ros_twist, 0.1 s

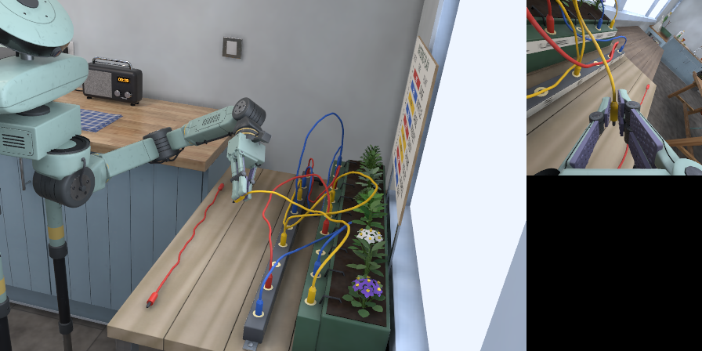R 684 0 121, 15 -83 -53, -76 -44 48, 11. Base. Camera 849 -1046 628, -11 91 -40, 98 16 10

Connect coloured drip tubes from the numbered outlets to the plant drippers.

twist: {linear: {x: 0.042, y: -0.070, z: 0.038}, angular: {x: -1.05, y: -0.28, z: 0.81}}
gripper: {position: 0.000}
cmd_vel: {linear: {x: 0.000, y: 0.000}, angular: {z: 0.00}}
